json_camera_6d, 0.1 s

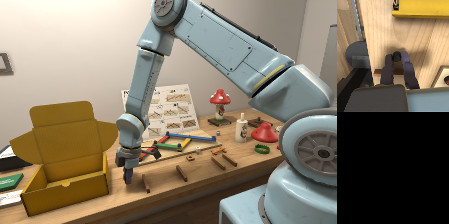R -134 224 546, -12 98 18, -55 -22 80, 15. Base. Camera 403, -5 -96 -29
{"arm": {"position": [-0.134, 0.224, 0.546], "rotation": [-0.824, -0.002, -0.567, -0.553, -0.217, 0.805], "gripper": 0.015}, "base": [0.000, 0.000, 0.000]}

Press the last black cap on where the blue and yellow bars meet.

{"arm": {"position": [-0.101, 0.203, 0.583], "rotation": [-0.824, -0.003, -0.567, -0.553, -0.214, 0.805], "gripper": 0.000}, "base": [0.000, 0.000, 0.000]}
